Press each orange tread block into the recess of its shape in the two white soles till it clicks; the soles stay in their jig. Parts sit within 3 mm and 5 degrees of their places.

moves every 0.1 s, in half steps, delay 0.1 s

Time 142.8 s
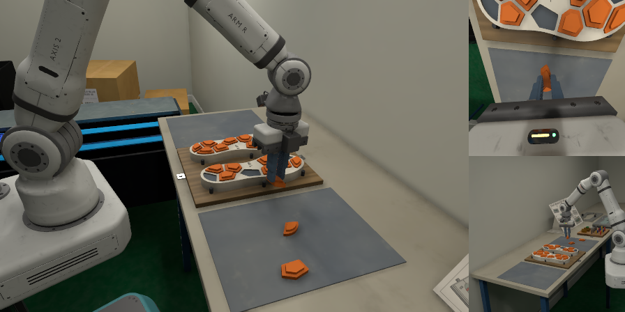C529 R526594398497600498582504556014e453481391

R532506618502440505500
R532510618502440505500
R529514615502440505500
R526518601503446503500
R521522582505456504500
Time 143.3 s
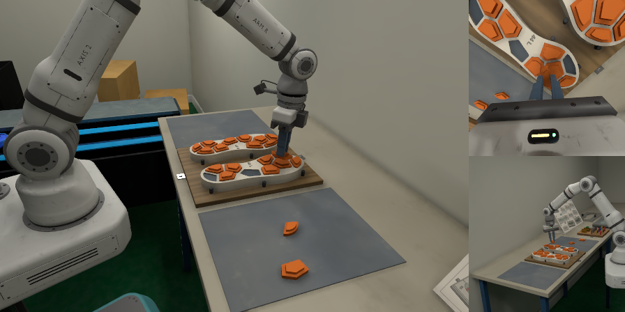C529 R534597429493600496540506592014e463489406

R515522553503468503500
R508522529501480503500
R504514512
hold
hold
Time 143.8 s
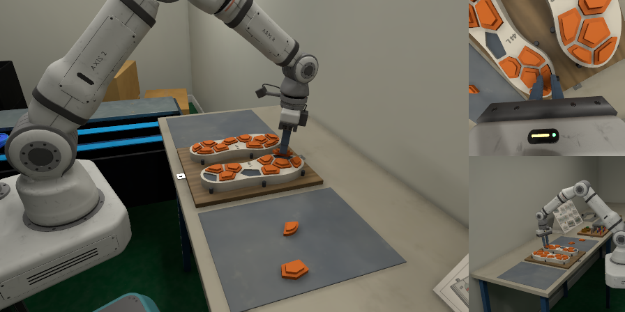C529 R536601437491600496524506597015e467494410

hold
hold
R501504498
R501510498
R500512500
R500508500
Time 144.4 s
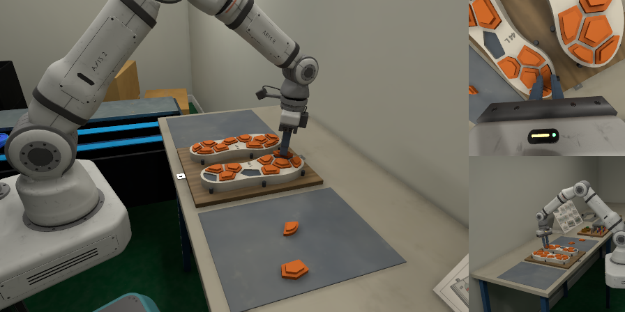C529 R537603436491600496524506597015e468495410

R504504501
R506504502501500498500
R504504501503500493500
R502506501505500487500
R501514498504500489500
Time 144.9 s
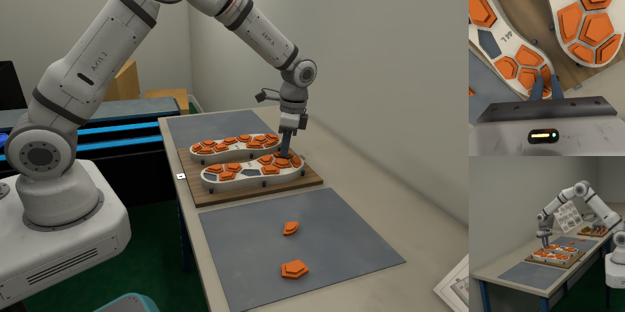C529 R537604437496600498524503597015e467494410

R500520500503500493500
R500528500501500496500
R500536500
R500536500
R502534501
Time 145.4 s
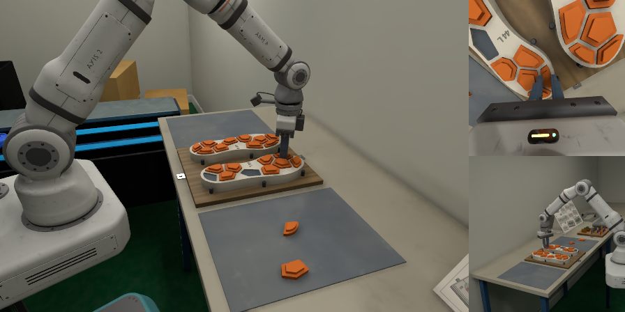C529 R537605437501600500524500597015e466493410

R500520500
R500506500
R500498500
R500492500
R500490500
hold
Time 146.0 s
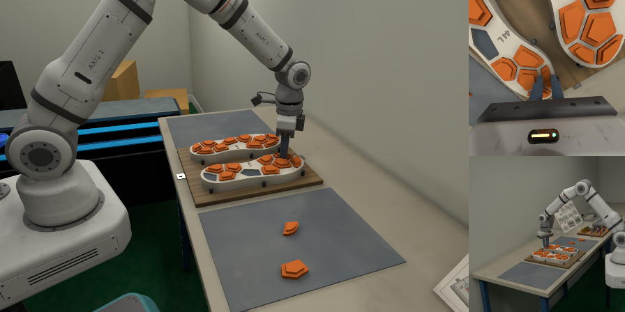C529 R537604437500600500524500597015e465492409

hold
hold
R502500501
R502502501500500500510
R502502501500500500506
hold
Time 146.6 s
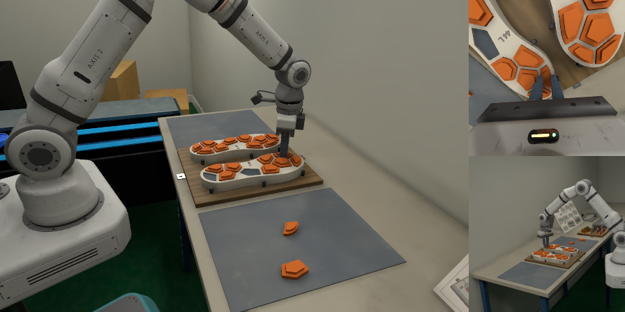C529 R537604437500600500524500597019e466492409

hold
R499498497
R499488493
R498480484500498500508
R496478462500484500500
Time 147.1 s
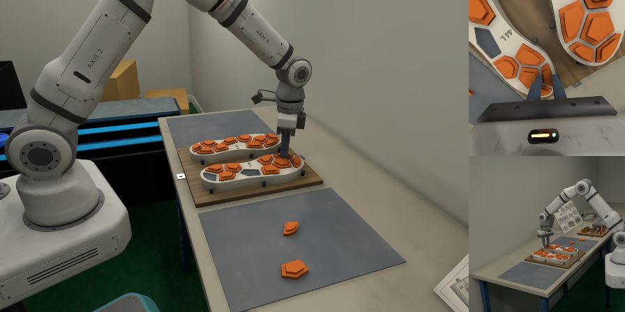C529 R537602435500600500523500597021e464491408

R494482439500468500500
R494490418500450500500
R492498402498434499500
R492506396498428499500
R492510397500426500500
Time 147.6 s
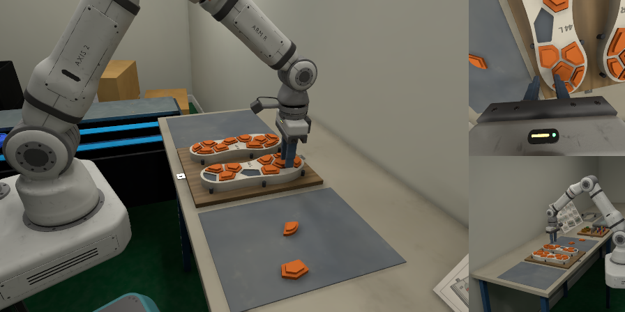C529 R535600412500600500474500597029e461487398

R493514398499426502500
R493516398498426499500
R493520400498426499500
R492520402498428499500
R494522413497436501500
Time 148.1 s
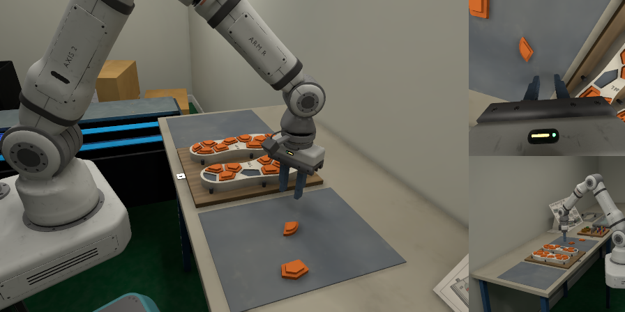C529 R533605385500600501419500558029e462486386

R496520429498446499500
R496516451500462500500
R496512468500476500500
R500506485498488499500
hold
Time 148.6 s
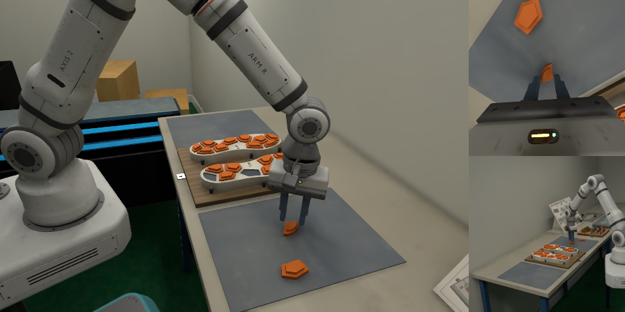C529 R532609373500600501405500530029e463487381

hold
R500510500500500500500
R501520498
R501520498
R500514500500498500484
